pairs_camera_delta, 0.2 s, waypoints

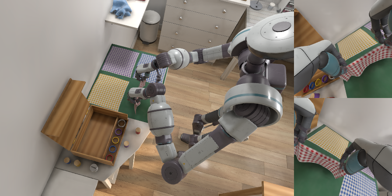R -35 -135 1440, -9 49 87, -96 -26 4, 0, tips 24 56 150, 30 73 153, 5 58 153. L -76 15 1351, -9 48 87, 97 24 -3, 0, tips 21 -46 154, 30 -65 156, 6 -63 154. Base. Camera 1328, 9 -48 -87

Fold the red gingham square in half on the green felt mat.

R: position x=-1 y=-5 z=-7 rotation rx=+0.1 ry=+0.1 rz=+0.0 thumb thumb_x=+1 thumb_y=+18 thumb_z=-8 index index_x=+0 index_y=-13 index_z=-5 middle middle_x=+1 middle_y=-7 middle_z=-4 | L: position x=-2 y=-4 z=-7 rotation rx=+0.0 ry=+0.2 rz=+0.5 thumb thumb_x=+1 thumb_y=-10 thumb_z=-3 index index_x=+0 index_y=+8 index_z=-3 middle middle_x=+0 middle_y=+1 middle_z=+0 | base forward=+0 left=+0 turn_left=+0.0
